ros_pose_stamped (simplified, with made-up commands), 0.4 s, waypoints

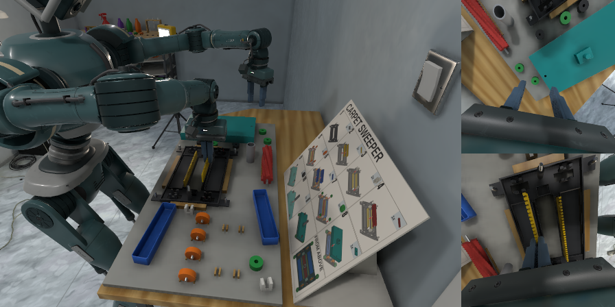R 403 -9 85, 0 0 -100, -100 0 0, 3. L 532 262 162, 0 0 -100, -71 71 0, 49. Base. Camera 553 -662 543, -10 83 -55, 99 12 0
right_pose: {position: {x: 0.4035, y: -0.0087, z: 0.0855}, orientation: {x: 0.708, y: -0.706, z: 0.002, w: 0.001}}
right_gripper: {position: 0.0027}
left_pose: {position: {x: 0.5323, y: 0.2617, z: 0.1624}, orientation: {x: 0.383, y: -0.924, z: -0.001, w: 0.001}}
left_gripper: {position: 0.0489}
base: {forward: 0.0000, left: 0.0000, turn_left: 0.000}

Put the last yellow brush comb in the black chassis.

right_pose: {position: {x: 0.3976, y: 0.0067, z: 0.0635}, orientation: {x: 0.709, y: -0.705, z: 0.003, w: 0.000}}
right_gripper: {position: 0.0000}
left_pose: {position: {x: 0.5331, y: 0.2612, z: 0.1630}, orientation: {x: 0.379, y: -0.925, z: 0.000, w: 0.001}}
base: {forward: -0.0007, left: -0.0001, turn_left: 0.000}
